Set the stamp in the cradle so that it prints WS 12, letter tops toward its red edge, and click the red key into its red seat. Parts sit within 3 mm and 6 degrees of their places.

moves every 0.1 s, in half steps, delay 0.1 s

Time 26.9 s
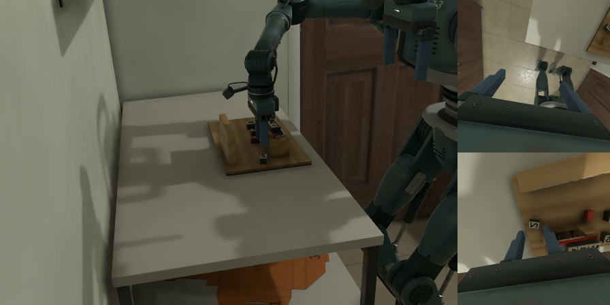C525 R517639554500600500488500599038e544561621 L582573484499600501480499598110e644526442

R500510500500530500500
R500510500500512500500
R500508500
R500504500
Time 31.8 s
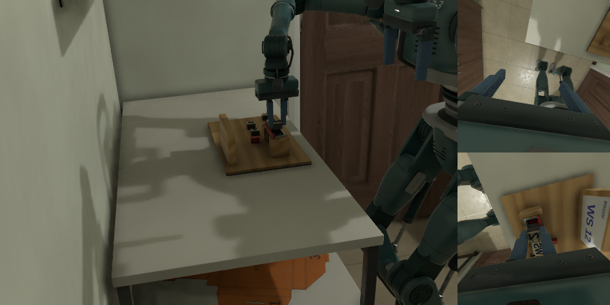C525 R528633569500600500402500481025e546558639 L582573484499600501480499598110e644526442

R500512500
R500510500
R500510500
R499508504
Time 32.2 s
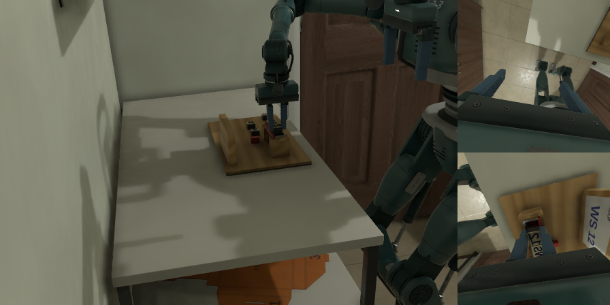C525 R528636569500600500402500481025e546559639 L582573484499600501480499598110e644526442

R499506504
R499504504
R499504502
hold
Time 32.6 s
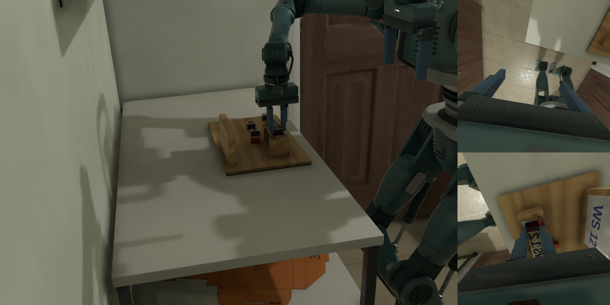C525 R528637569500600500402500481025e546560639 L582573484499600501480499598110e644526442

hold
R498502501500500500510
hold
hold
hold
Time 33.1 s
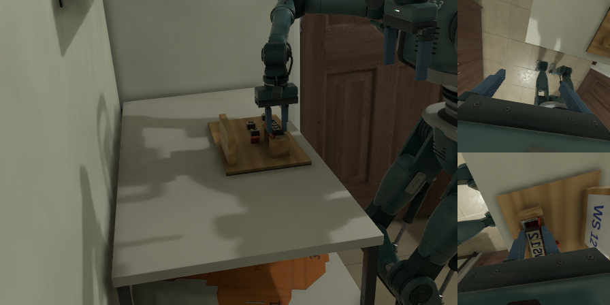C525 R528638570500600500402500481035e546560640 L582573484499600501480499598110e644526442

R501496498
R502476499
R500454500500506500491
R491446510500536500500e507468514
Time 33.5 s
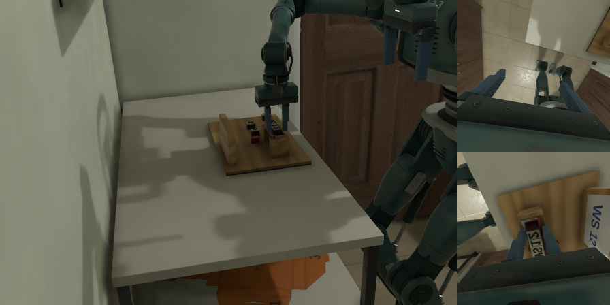C525 R528636569500600500402500481035e546559640 L582573484499600501480499598110e644526442

R481450524500568500500e509464519
R471468538501590498500
R463486546501600498500
R460504549500604500500
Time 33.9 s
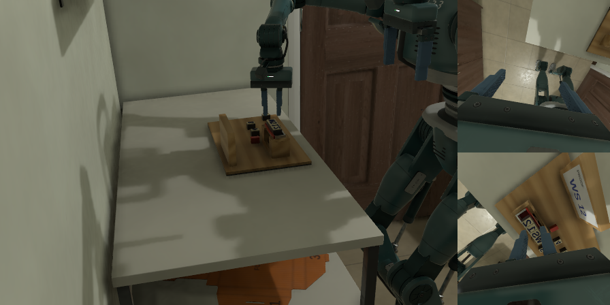C525 R524626574500600500403500525026e548553644 L582573484499600501480499598110e644526442

R460520549500604500500
R460538547500602500500
R466552543502596501500
R478558527502572501500
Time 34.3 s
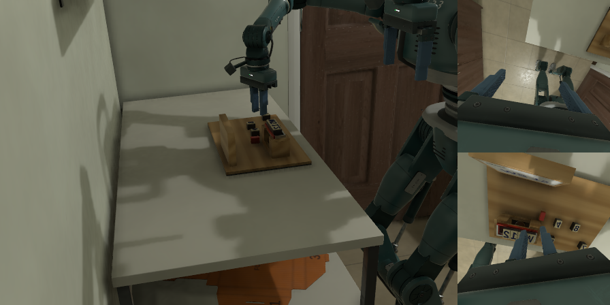C525 R516630585500600500449500586026e550555649 L582573484499600501480499598110e644526442

R491556512500542500500e496516493
R497540503500518500500e496514493
R498520499e499510498
R500510500e499506498
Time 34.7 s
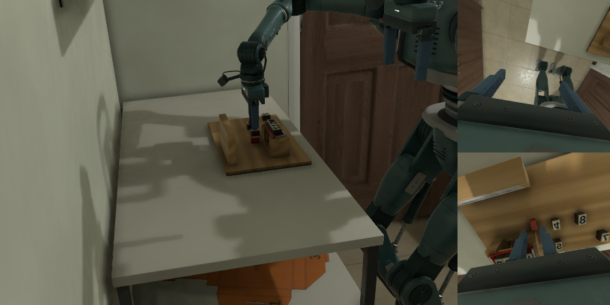C525 R512641588501600500484500599026e549560649 L582573484499600501480499598110e644526442

R500506500500500500500e500504500
R500502500
hold
hold
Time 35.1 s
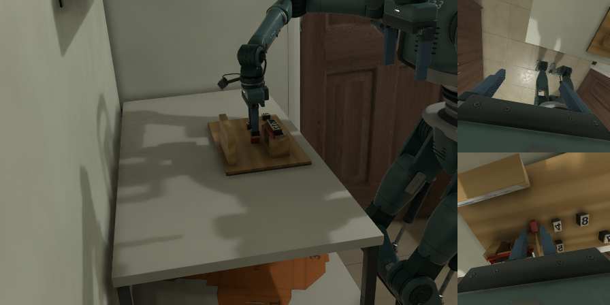C525 R512642589501600500484500599026e549561649 L582573484499600501480499598110e644526442

hold
R500510500
R502522501499502502500
R502530501
R500534500
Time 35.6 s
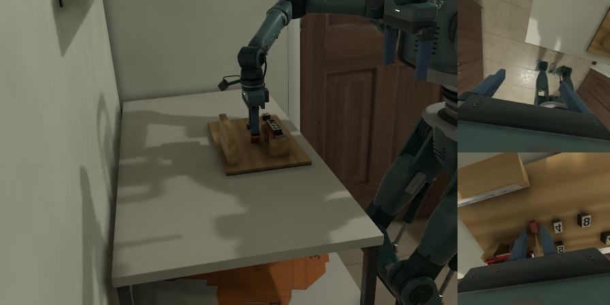C525 R513645589500600500484500599026e549562649 L582573484499600501480499598110e644526442

R501530498
R500524500
R500516500
R500510500
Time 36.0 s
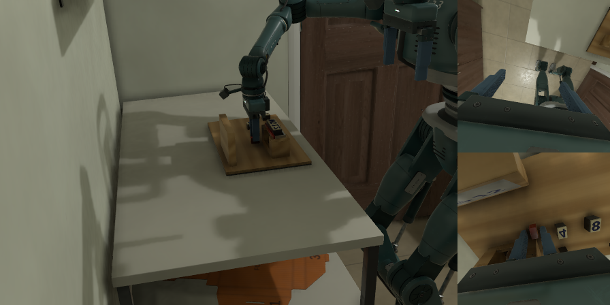C525 R513651588500600500485500599026e549565648 L582573484499600501480499598110e644526442

hold
hold
R500500500500500500474
hold
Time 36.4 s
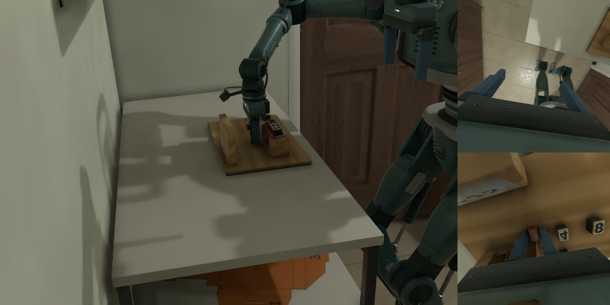C525 R513652588500600500485500599026e549566647 L582573484499600501480499598110e644526442

hold
hold
hold
hold
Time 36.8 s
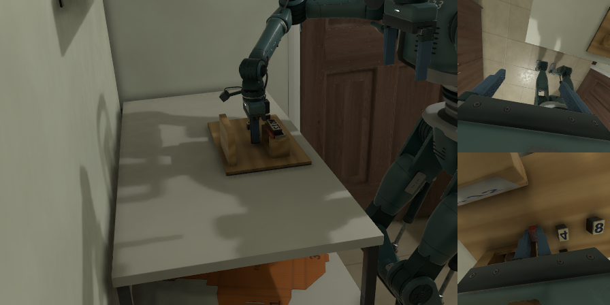C525 R513652588500600500485500599013e549566647 L582573484499600501480499598110e644526442

R490492497
R480486497
R476492496500498500500
R478504496
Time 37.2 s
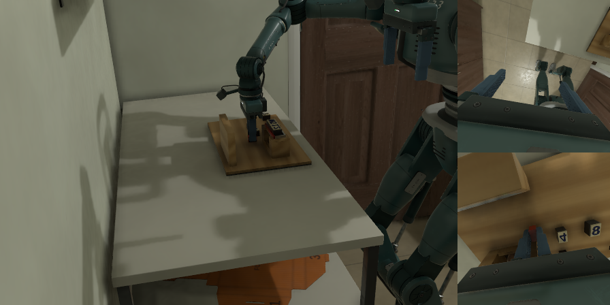C525 R510651588500600500484500599013e548565646 L582573484499600501480499598110e644526442

R488510497
R496510499
hold
hold
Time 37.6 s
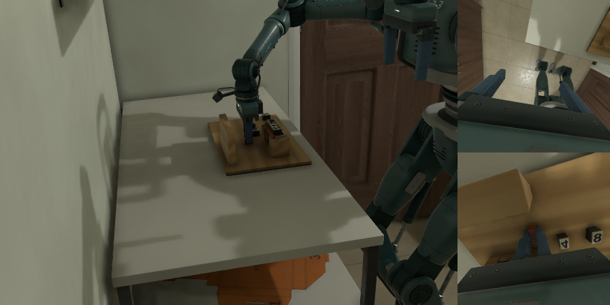C525 R508652588500600500484500599013e548567644 L582573484499600501480499598110e644526442

hold
R500500500500500500510
hold
hold
hold
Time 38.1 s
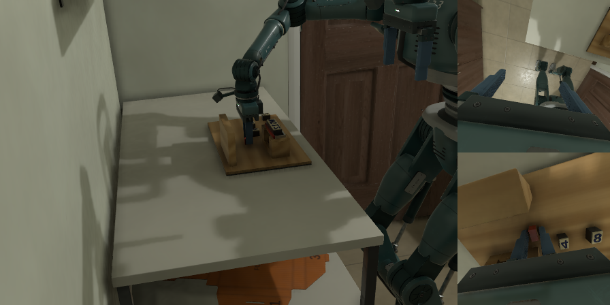C525 R508652588500600500484500599023e548567644 L582573484499600501480499598110e644526442

R500488500500496500515
R500466500500486500500
R498448499500462500500
R501442498500426500500e502470507
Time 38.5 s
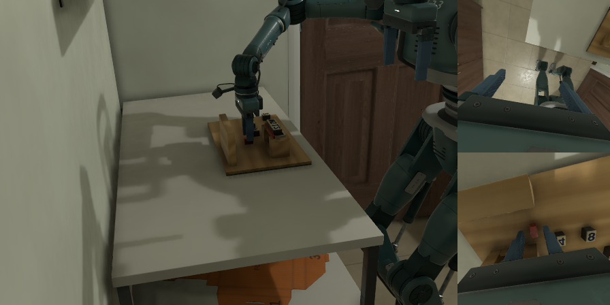C525 R508648588500600500476500597038e548565645 L582573484499600501480499598110e644526442

R501450496500402500500e503470505
R501466496500394500500e501484502
R503482497500392500500
R501494496500392500500
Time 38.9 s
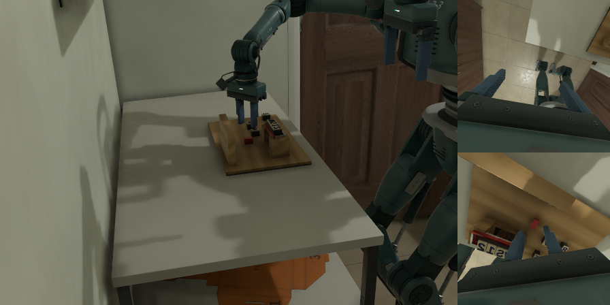C525 R508638587500600500418500557038e548560646 L582573484499600501480499598110e644526442

R501504498502402501500
R501510498502420501500
R501512498500442500500
R500512500500468500500
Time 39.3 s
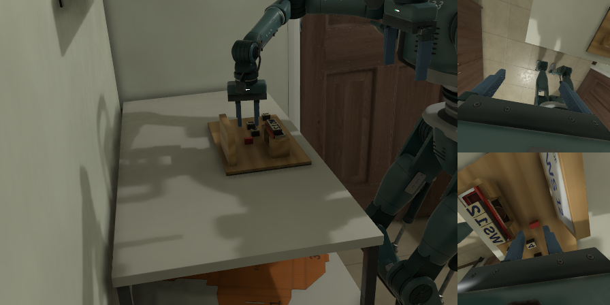C525 R508639586500600500400500493038e548561647 L582573484499600501480499598110e644526442

R500510500500488500500
R500508500
hold
hold
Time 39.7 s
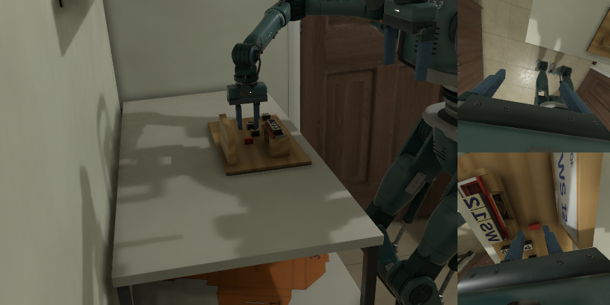C525 R508641586500600500401500484038e548563646 L582573484499600501480499598110e644526442

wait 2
R500510500
R500522500
R500530500501498498500
R500534500
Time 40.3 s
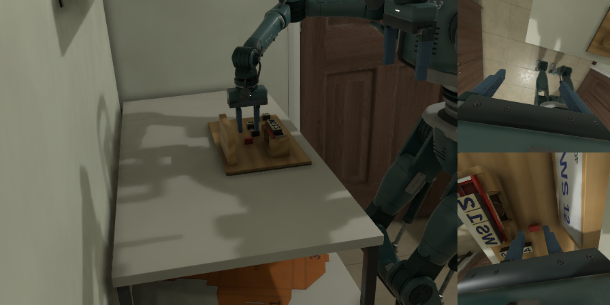C525 R508644586500600500401500484038e548564646 L582573484499600501480499598110e644526442

R500530500500500500500
R500524500
R500516500
R500510500
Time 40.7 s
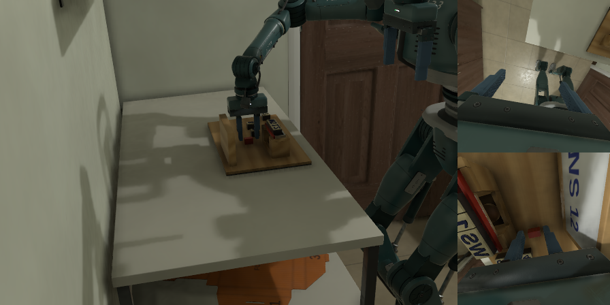C525 R508650586500600500401500483038e548567645 L582573484499600501480499598110e644526442

hold
hold
R500500500500500500462
hold
hold
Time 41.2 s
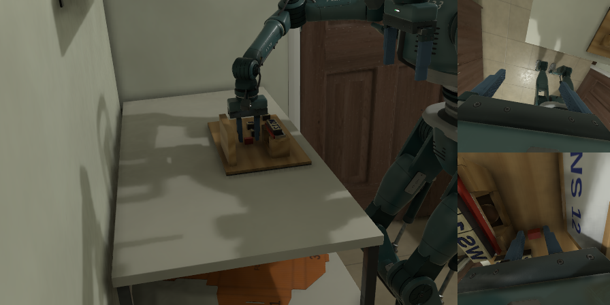C525 R508651586500600500401500483037e548568644 L582573484499600501480499598110e644526442

hold
hold
hold
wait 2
R501476498
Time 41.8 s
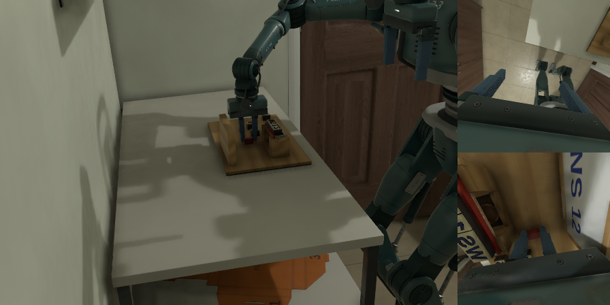C525 R508651586500600500401500483025e548568644 L582573484499600501480499598110e644526442

R503450495e500468506
R514424485
R528414472
R540418457500498500500
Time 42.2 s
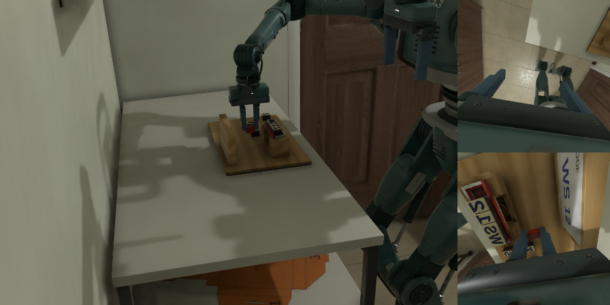C525 R510639584500600500401500484025e548562645 L582573484499600501480499598110e644526442

R554434444
R563458434501498498500
R566482433501498498500
R552504445
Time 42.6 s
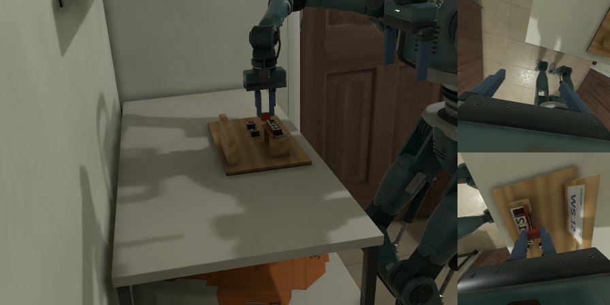C525 R522627572500600500402500482025e547555642 L582573484499600501480499598110e644526442

R535518462e494500469
R518522480
R506514493
R502510501
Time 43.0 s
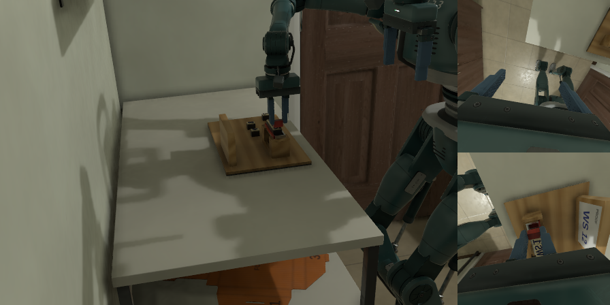C525 R529630565500600500402500482025e546555636 L582573484499600501480499598110e644526442

R500506500
hold
hold
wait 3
R500506500
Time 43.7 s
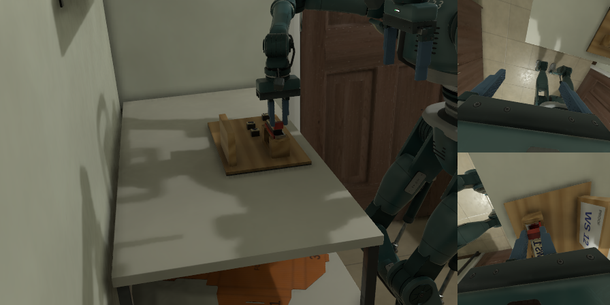C525 R529631565500600500402500482025e546556635 L582573484499600501480499598110e644526442

R500512500
R502516501
R502516501
R500516500
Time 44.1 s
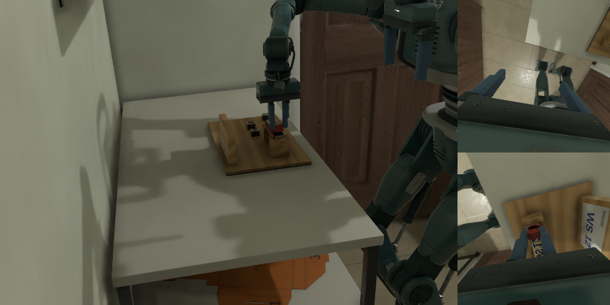C525 R529633565500600500402500482025e546557635 L582573484499600501480499598110e644526442

R500514500
R500512500
R500512500
R500518500
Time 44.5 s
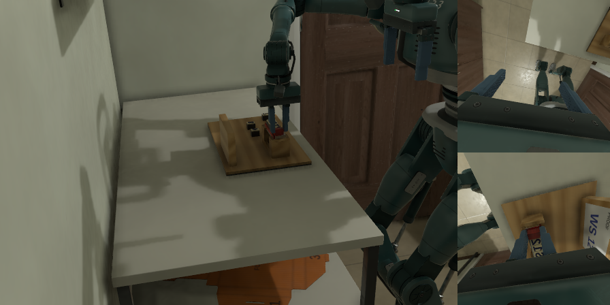C525 R529636565500600500402500482025e545558635 L582573484499600501480499598110e644526442

R500524500
R499524502500500500500
R499520502
hold
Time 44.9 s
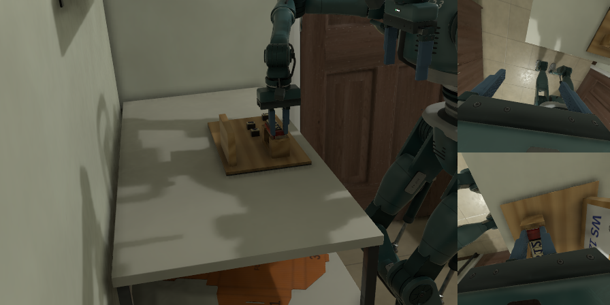C525 R529637564500600500402500482025e545559634 L583573484499600501480499598110e644526442

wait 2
R499508502
R499500502500500500500
R500496500
R500494500
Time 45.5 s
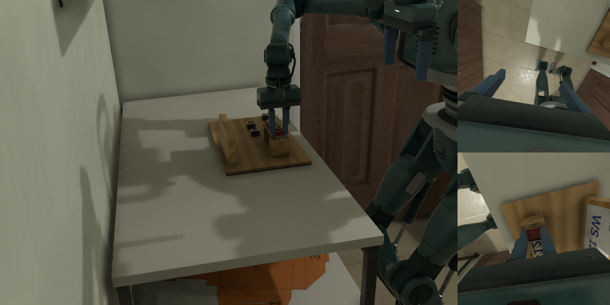C525 R529637564500600500402500482025e545559635 L582573484500600501480499598110e644526442

hold
hold
hold
R500504500
R500506500500500500513
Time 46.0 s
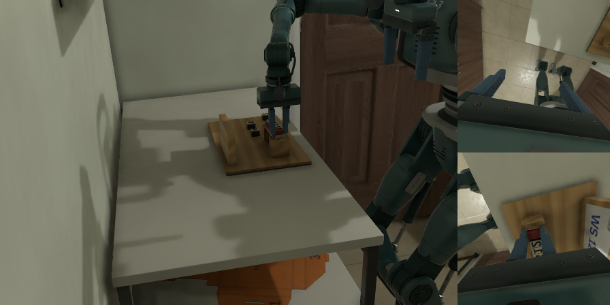C525 R529637564500600500402500482025e545559635 L582573484499600501480499598110e644526442

R500506500
hold
hold
R499498502
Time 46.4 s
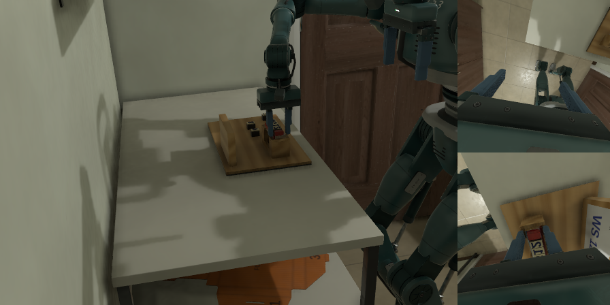C525 R529638564500600500402500482038e545559635 L582573484499600501480499598110e644526442

R500492500
R500484500
R500472500
R500458500500500500532
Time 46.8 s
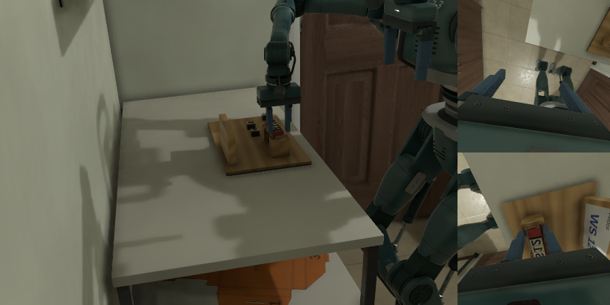C525 R529635565500600500402500482038e545558635 L582573484499600501480499598110e644526442

R502446499
R506438500
R510432503
R514430504
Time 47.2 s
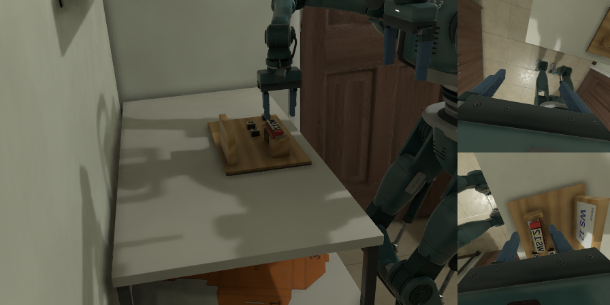C525 R530623564499600500402499482064e546553636 L582573484499600501480499598110e644526442

R514434502e510462509
R514442502e509464505
R512452501
R508464502
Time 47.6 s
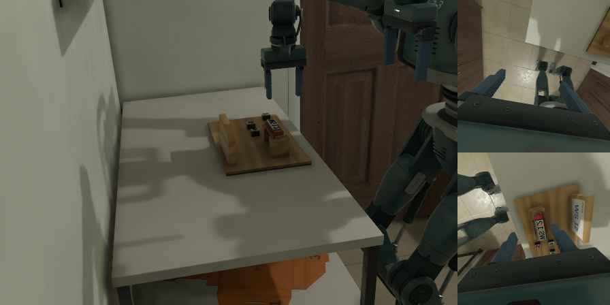C525 R533609565499600500402499482070e548545638 L582573484499600501480499598110e644526442

R506478502
R504488501
hold
R500498500
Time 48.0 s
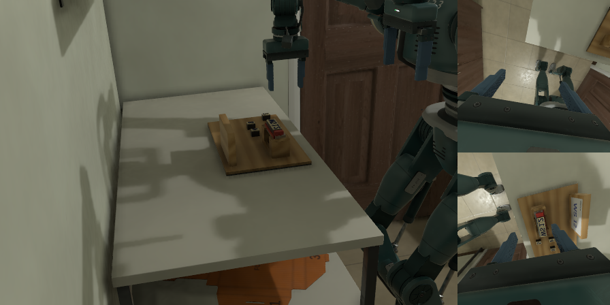C525 R534605565499600500402500482070e549543639 L582573484499600501480499598110e644526442

hold
hold
hold
hold
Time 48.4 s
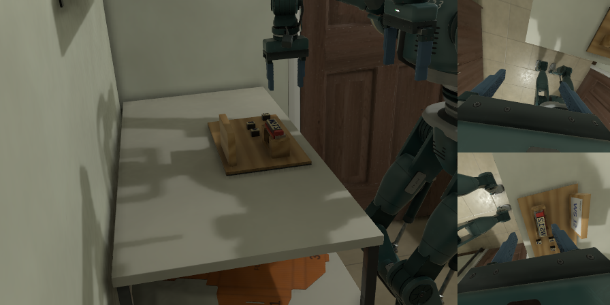C525 R534605565500600500402500482070e549543639 L582573484499600501480499598110e644526442

hold
hold
hold
hold
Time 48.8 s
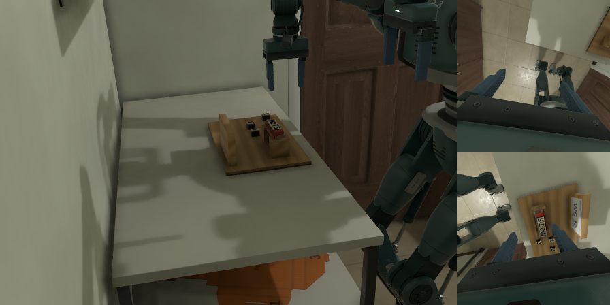C525 R534605565500600500402500482070e549543639 L582573484499600501480499598110e644526442

done
